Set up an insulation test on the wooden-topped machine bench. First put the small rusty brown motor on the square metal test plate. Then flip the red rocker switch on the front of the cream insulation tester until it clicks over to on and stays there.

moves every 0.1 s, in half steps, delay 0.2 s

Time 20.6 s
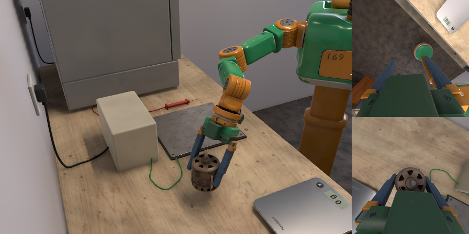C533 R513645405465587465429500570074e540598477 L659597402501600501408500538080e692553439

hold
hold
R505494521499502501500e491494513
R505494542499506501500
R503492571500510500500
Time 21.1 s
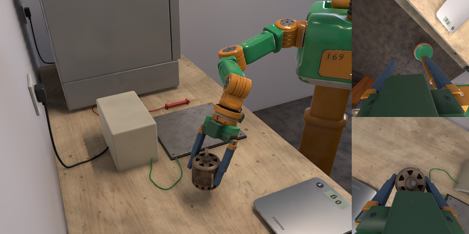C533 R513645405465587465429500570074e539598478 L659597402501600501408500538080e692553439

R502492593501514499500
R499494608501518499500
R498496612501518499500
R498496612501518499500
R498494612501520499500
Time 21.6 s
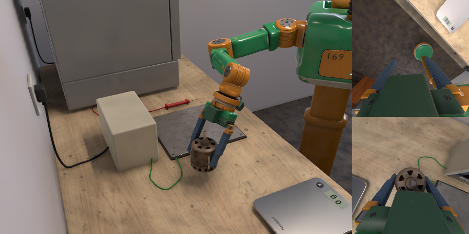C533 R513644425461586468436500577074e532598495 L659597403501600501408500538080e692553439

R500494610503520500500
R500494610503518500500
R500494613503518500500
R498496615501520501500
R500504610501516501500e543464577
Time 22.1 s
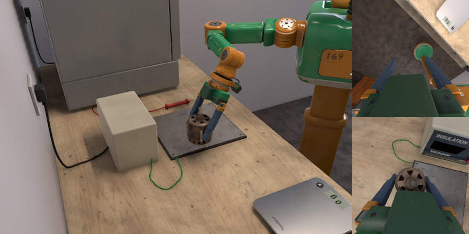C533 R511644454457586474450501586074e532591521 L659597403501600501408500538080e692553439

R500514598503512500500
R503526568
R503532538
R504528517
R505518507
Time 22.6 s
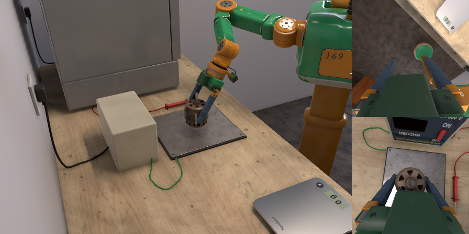C533 R510648480454586479460501592074e542581541 L659597403501600501408500538080e692554438

hold
R507496504
hold
hold
hold
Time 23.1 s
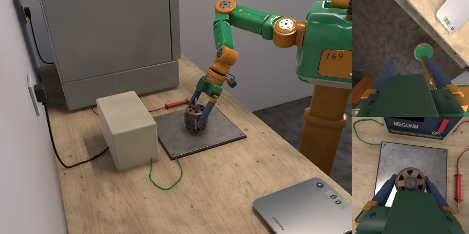C533 R510654482454587480461500592074e542581540 L659597403501600501408500538080e692554439

hold
R503494500
R501496499
hold
hold
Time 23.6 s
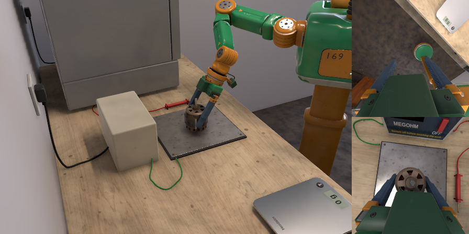C533 R510654481454587480461500592074e542582540 L659597403501600501408500538080e692554439

R506492503500500500510
R504496501
hold
hold
hold
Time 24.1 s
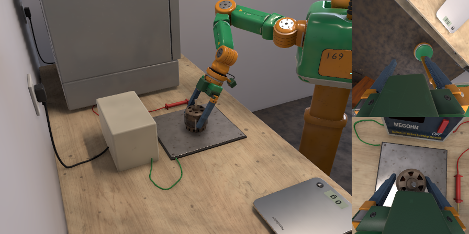C533 R510653481454587480460500592080e542582540 L660597403501600501408500538080e692553438

R497494500
R491482498
R480464492
R471448487
R457442488499502501500
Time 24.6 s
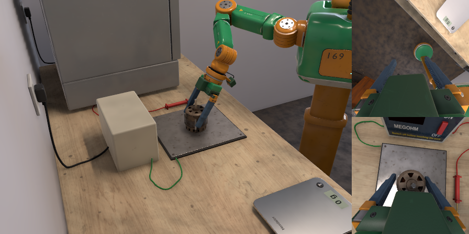C533 R508651481454587481461500592080e542581540 L659597403501600501408500538080e692553438

R442442496497502506500
R433464515496500507500
R428496535498500509500
R430516547498500509500e506504508
R437524548498500509500
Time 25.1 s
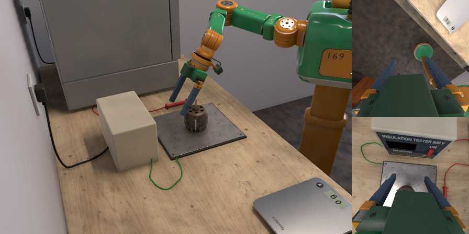C533 R495639479453586479461500592080e541581539 L660598403501600501408500538080e692553438

R451522539498500509500
R467516527
R485508516
R496502507
hold
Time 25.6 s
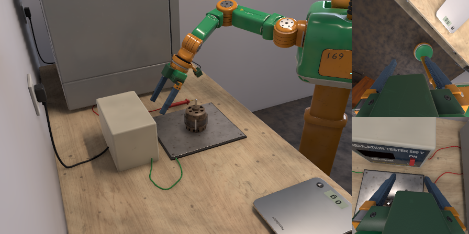C533 R479644489448582477461501592080e542582541 L659597403501600501408500538080e692554438

hold
R494506497500500503460
R488514492500500503460
R483518490500500500460
R480518487500500500460
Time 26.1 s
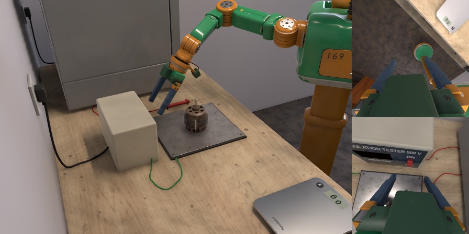C533 R477646489447582477461500592057e541583539 L660597403501600501408500538080e692554438

R478514488500500500472
R481508491
R487504494
R491502498
R493500499
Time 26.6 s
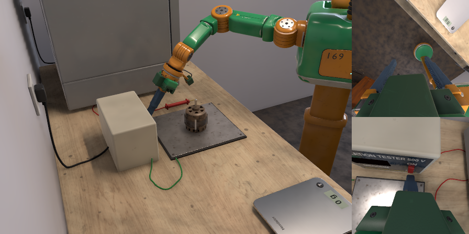C533 R471650486448582477461500592000e537586534 L659597403501600501408500538080e692554438

R493500499
hold
hold
hold
R513494504500500503540
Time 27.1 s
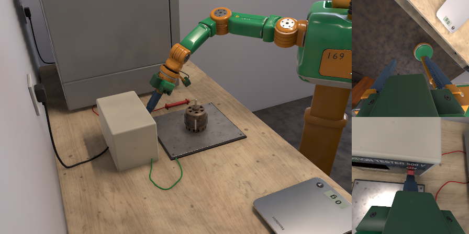C533 R470650485448582477461500592000e536587532 L660597403501600501408500538080e692554438

R527484511500500503540
R542462519500500500540
R549438520499500499540
R546422518499500499534
R536420514
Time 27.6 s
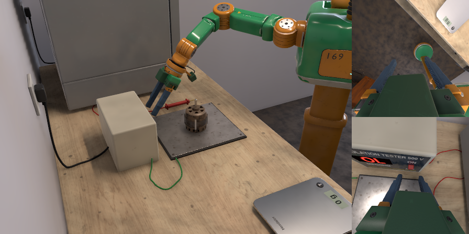C533 R477642488447582477461500592066e542582540 L659597403501600501408500538080e692554438

R524438509e516496518
R516460503
R509480502
hold
R503498503
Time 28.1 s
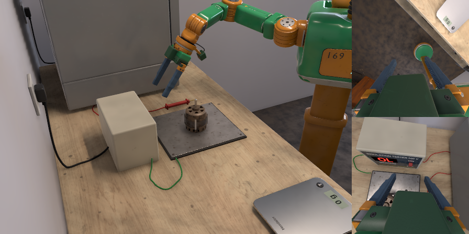C533 R483628491447582477461500592080e546580544 L659597403501600501408500538080e692553438

hold
hold
hold
hold
hold
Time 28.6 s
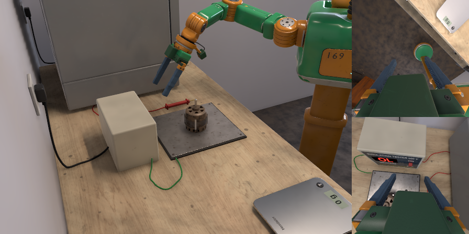C533 R483628491447582477461500592080e546580545 L660597403501600501408500538080e692553438

hold
hold
hold
hold
hold
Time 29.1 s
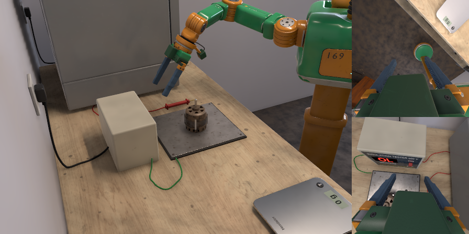C533 R483628491447582478461500592080e546580545 L659597403501600501408500538080e692553438

done
